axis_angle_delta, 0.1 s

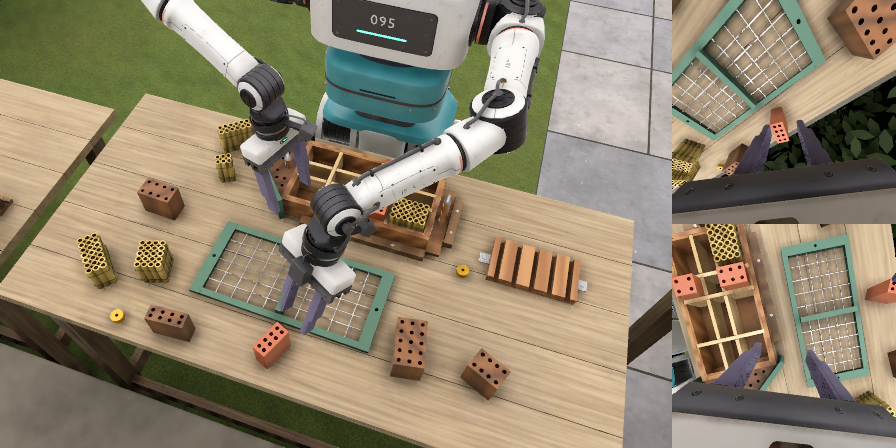R 414 -103 124, 6 15 -99, 93 -36 0, 82. L 661 9 120, 29 -18 -94, 50 86 -1, 48. Base. Camera 1034 201 1029, -53 -17 -83, -32 95 1

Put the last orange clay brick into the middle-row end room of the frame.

right position: 2.2 -2.4 0.0; rotation: -0.08 0.03 -1.00 15.0
left position: 2.9 -2.9 -0.4; rotation: -0.11 -0.44 0.89 6.1
